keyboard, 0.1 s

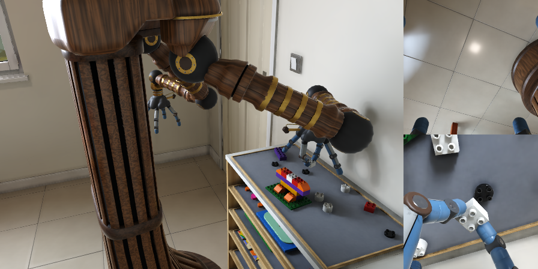R 421 688 1185, 1 100 1, 76 -1 65, 25, tips 0 -22 178, 128 0 171, 1 23 178, -127 0 172. L -277 753 1807, 0 100 -1, 99 0 -11, 195, tips 0 110 179, 110 0 179, 0 -110 179, -110 0 179. Base. Camera 767, -2 42 91, 100 4 0

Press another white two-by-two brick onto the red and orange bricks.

R> a15 r9 s13 e1 x15 ring 2 0 1
